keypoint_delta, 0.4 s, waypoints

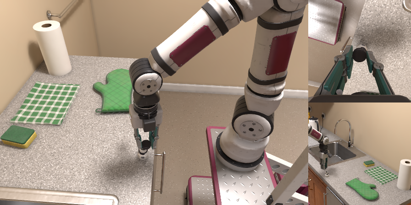R -15 567 442, 0 100 0, -96 0 -26, 28. Camera 664, 1 67 74, 100 -2 0

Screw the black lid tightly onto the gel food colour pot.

R490516512473500493527500508
